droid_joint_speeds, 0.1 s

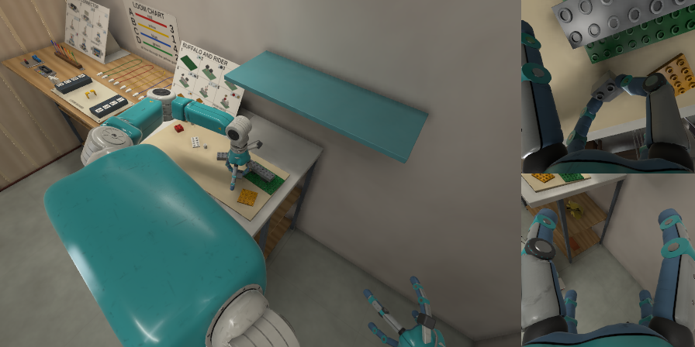R joints -11 43 53 126 107 -94 85, 302 -428 229, 57 65 -50, 50 -76 -42, 126, tips 0 -73 123, 72 0 123, 0 72 123, -72 0 123. L joints 63 51 -64 113 -103 90 13, 408 191 58, -1 -2 -100, 52 -85 1, 25, tips 0 20 122, 90 0 114, 0 -19 122, -89 0 115. Torso joints 403. Base. Camera -31 -290 827, 49 41 -76, 70 -71 7

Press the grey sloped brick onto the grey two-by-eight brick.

[0.00, 0.00, 0.00, 0.00, 0.00, 0.00, 0.00, 0.00, 0.000, 0.000, 0.000, 0.000, 0.000, 0.000, 0.000, 0.000, 0.000, 0.000, 0.000, 0.000, 0.00, 0.00, 0.00, 0.00, 0.00, 0.00, 0.00, 0.92, 0.000, 0.000, 0.000, 0.000, 0.000, 0.000, 0.000, 0.000, 0.000, 0.000, 0.000, 0.000, 0.000, 0.000, 0.000, 0.00]
